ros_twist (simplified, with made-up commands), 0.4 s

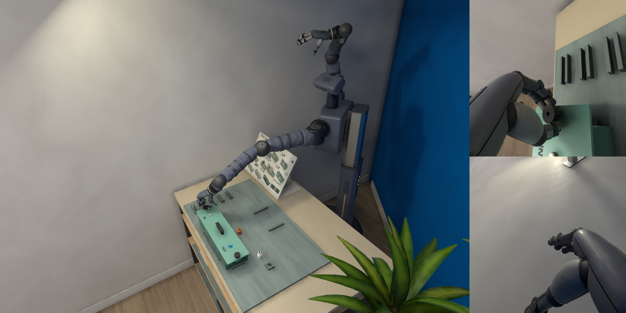R 222 9 825, 68 7 -73, 59 54 60, 96, tips 15 -12 123, 21 106 124, 4 106 125, -13 107 122, -28 104 102. L 506 785 110, 0 25 -97, -100 -2 0, 25, tips 16 -26 125, 24 -66 125, 6 -66 126, -9 -40 58, -21 -40 53. Base. Camera -393 1673 1219, 50 -68 -53, -84 -54 -10

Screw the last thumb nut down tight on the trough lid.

right_twist: {linear: {x: 0.000, y: 0.000, z: 0.000}, angular: {x: 0.00, y: 0.00, z: 0.00}}
right_gripper: {position: 0.096}
right_thumb: {thumb_x: 0.000, thumb_y: 0.000, thumb_z: 0.000}
right_index: {index_x: 0.000, index_y: 0.000, index_z: 0.000}
right_middle: {middle_x: 0.000, middle_y: 0.000, middle_z: 0.000}
right_ring: {ring_x: 0.000, ring_y: 0.000, ring_z: 0.000}
right_little: {little_x: 0.000, little_y: 0.000, little_z: 0.000}
left_twist: {linear: {x: 0.000, y: 0.000, z: 0.000}, angular: {x: -0.03, y: 0.01, z: 0.18}}
left_gripper: {position: 0.030}
left_thumb: {thumb_x: 0.000, thumb_y: 0.004, thumb_z: 0.000}
left_index: {index_x: 0.000, index_y: -0.006, index_z: 0.001}
left_middle: {middle_x: 0.000, middle_y: -0.007, middle_z: 0.001}
left_ring: {ring_x: 0.001, ring_y: 0.001, ring_z: 0.005}
left_little: {little_x: -0.002, little_y: 0.000, little_z: 0.005}
cmd_vel: {linear: {x: 0.000, y: 0.000}, angular: {z: 0.000}}
